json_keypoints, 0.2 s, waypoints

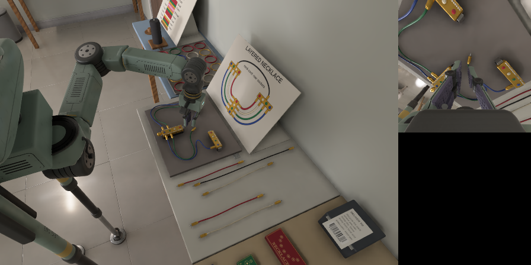R 632 142 875, -8 6 -100, 71 -69 -10, 14. Base. Camera 441 -496 1593, 21 61 -77, 94 -35 -2
{"arm": {"points": [641.0, 134.7, 994.2, 619.9, 153.7, 876.4, 643.8, 130.4, 873.2]}, "base": [0.0, 0.0, 0.000]}

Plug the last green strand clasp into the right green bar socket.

{"arm": {"points": [647.5, 144.9, 982.8, 637.5, 159.4, 863.0, 656.5, 132.3, 862.6]}, "base": [0.0, 0.7, 0.000]}
